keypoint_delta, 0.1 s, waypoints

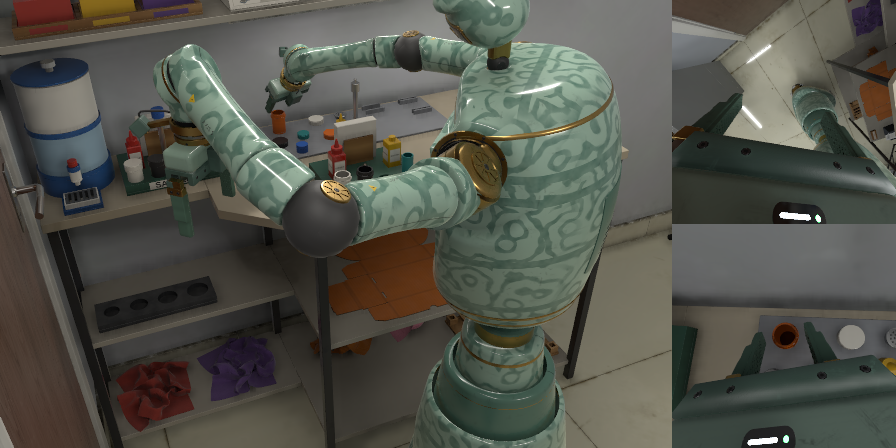R -182 795 1787, -36 77 52, 81 -2 59, 55. L -212 565 896, 0 100 0, 39 0 92, 110. Base. Camera 889, -2 56 83, 100 3 0

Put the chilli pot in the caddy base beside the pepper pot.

R500504500 L500500500 B500500501
